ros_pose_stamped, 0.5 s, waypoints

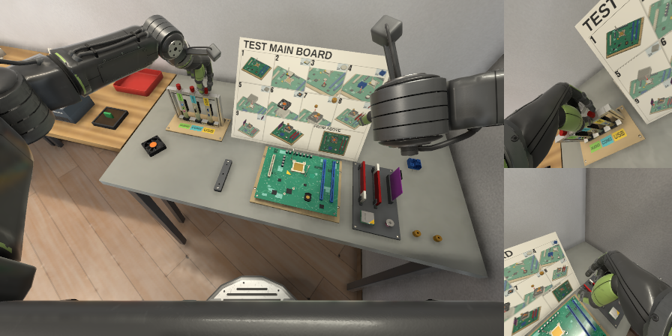R 420 -246 273, 56 9 -82, 23 -97 5, 19, tips 15 23 125, 15 70 125, 6 44 74, -10 40 66, -21 39 60. L 674 143 154, 0 0 -100, -97 25 0, 0, tips 7 -39 124, 24 -56 125, 7 -45 70, -10 -42 61, -22 -41 56. Base. Head 0 56. Camera 94 -1 584, 56 0 -83, 0 -100 0
right_pose: {position: {x: 0.4199, y: -0.2460, z: 0.2729}, orientation: {x: -0.947, y: -0.121, z: -0.296, w: 0.010}}
right_gripper: {position: 0.0187}
right_thumb: {thumb_x: 0.0146, thumb_y: 0.0233, thumb_z: 0.1247}
right_index: {index_x: 0.0154, index_y: 0.0703, index_z: 0.1253}
right_middle: {middle_x: 0.0059, middle_y: 0.0435, middle_z: 0.0742}
right_ring: {ring_x: -0.0096, ring_y: 0.0399, ring_z: 0.0660}
right_little: {little_x: -0.0215, little_y: 0.0388, little_z: 0.0597}
left_pose: {position: {x: 0.6737, y: 0.1433, z: 0.1539}, orientation: {x: -0.612, y: 0.791, z: 0.000, w: 0.001}}
left_gripper: {position: 0.0000}
left_thumb: {thumb_x: 0.0071, thumb_y: -0.0389, thumb_z: 0.1244}
left_index: {index_x: 0.0240, index_y: -0.0562, index_z: 0.1251}
left_middle: {middle_x: 0.0070, middle_y: -0.0449, middle_z: 0.0697}
left_ring: {ring_x: -0.0096, ring_y: -0.0420, ring_z: 0.0614}
left_little: {little_x: -0.0217, little_y: -0.0411, little_z: 0.0559}
base: {forward: 0.0000, left: 0.0000, turn_left: 0.000}
head: {pan: 0.000, tilt: 0.979}

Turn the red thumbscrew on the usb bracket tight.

right_pose: {position: {x: 0.4202, y: -0.2457, z: 0.2729}, orientation: {x: -0.947, y: -0.121, z: -0.296, w: 0.010}}
right_thumb: {thumb_x: 0.0150, thumb_y: 0.0229, thumb_z: 0.1248}
right_index: {index_x: 0.0144, index_y: 0.0698, index_z: 0.1253}
right_middle: {middle_x: 0.0057, middle_y: 0.0438, middle_z: 0.0734}
right_ring: {ring_x: -0.0097, ring_y: 0.0398, ring_z: 0.0660}
right_little: {little_x: -0.0210, little_y: 0.0389, little_z: 0.0592}
left_pose: {position: {x: 0.6744, y: 0.1434, z: 0.1530}, orientation: {x: -0.612, y: 0.791, z: 0.000, w: 0.000}}
left_gripper: {position: 0.0072}
left_thumb: {thumb_x: 0.0141, thumb_y: -0.0318, thumb_z: 0.1236}
left_index: {index_x: 0.0174, index_y: -0.0643, index_z: 0.1242}
left_middle: {middle_x: 0.0069, middle_y: -0.0449, middle_z: 0.0689}
left_little: {little_x: -0.0215, little_y: -0.0411, little_z: 0.0560}
